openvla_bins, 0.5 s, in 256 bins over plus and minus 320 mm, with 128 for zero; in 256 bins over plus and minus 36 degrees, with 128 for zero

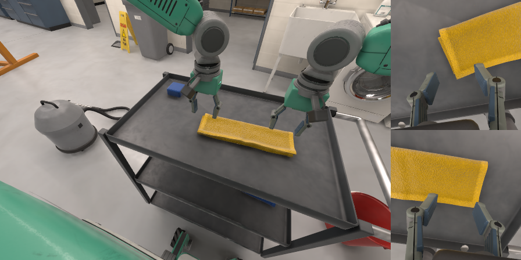R 255 -7 447, 0 68 74, 92 29 -26, 56. L 30 -59 497, 1 67 74, 92 29 -27, 56. Base. Head 23 47. Camera 1242, 0 -67 -74

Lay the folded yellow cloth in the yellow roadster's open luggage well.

131 133 135 128 123 122 123 133 132 135 128 123 123 124 128 128 128 128 128
